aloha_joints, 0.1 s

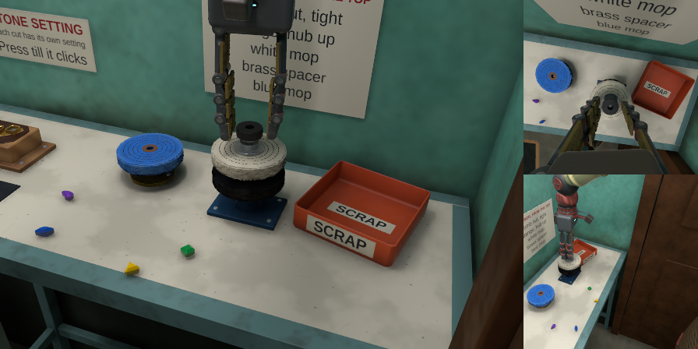R joints -5 33 23 69 0 55 -25, 729 60 143, 1 0 -100, 49 -87 0, 43. Torso joints 263. Camera 292 -268 424, 68 48 -55, 59 -81 3
[-0.084, 0.573, 0.396, 1.205, 0.005, 0.955, -0.430, 0.33, 0.263]

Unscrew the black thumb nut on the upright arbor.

[-0.082, 0.570, 0.398, 1.207, 0.012, 0.950, 0.061, 0.33, 0.263]
